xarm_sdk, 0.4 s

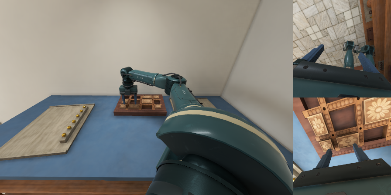R 500 -516 84, 0 0 -100, -85 -53 0, 67. L 300 280 148, 1 1 -100, 0 -100 -1, 110. Base. Head -57 30. Camera 79 -76 466, 47 -73 -50, -84 -54 0
right.set_servo_cartesian([500.0, -516.4, 83.6, 179.9, 0.1, -57.9])
right.set_gripper_position(516)
left.set_servo_cartesian([300.0, 279.7, 147.9, -179.7, -0.5, 0.0])
left.set_gripper_position(850)
base.move(0.0, 0.0, 0.0)
head.move(-57.2, 29.9)

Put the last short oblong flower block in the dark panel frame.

right.set_servo_cartesian([386.6, -558.8, 89.5, 180.0, 0.3, -58.8])
left.set_servo_cartesian([299.7, 279.9, 148.2, -179.6, -0.5, 0.0])
head.move(-57.0, 29.8)
